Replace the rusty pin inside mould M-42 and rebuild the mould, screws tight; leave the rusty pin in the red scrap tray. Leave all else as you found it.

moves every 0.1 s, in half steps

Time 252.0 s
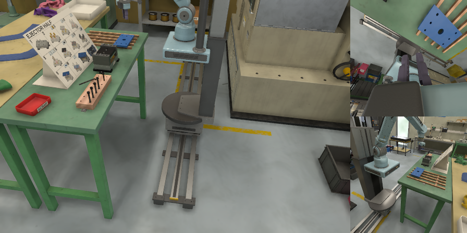C540 R430642653500600500440500580015e478555708

hold
hold
hold
hold
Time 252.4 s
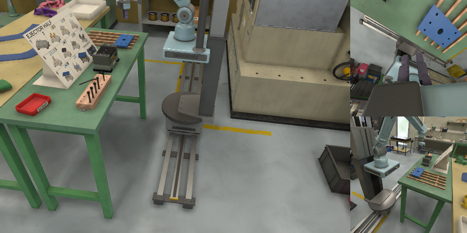C540 R430642653500600500440500580015e478555708

R498506472506486508500
R496514444509470517500
R494520421513460525500
R494520415517456528500
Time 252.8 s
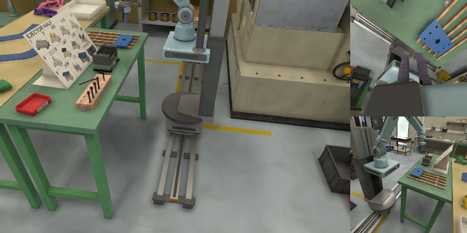C540 R429645643488599506427488567015e475556700

R494520408517454528500
R493522406516452530500
R492522408516452530500
R493522412516454530500
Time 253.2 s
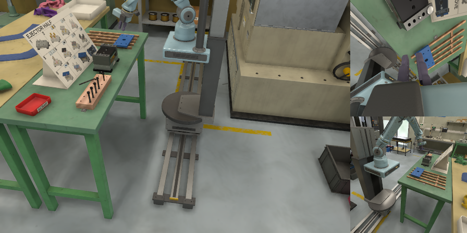C540 R427650623465593510413464534015e472561684

R492524422514462529500e491526433
R491530431513472533500e493530431
R490546436509486538500
R489556438508496544500
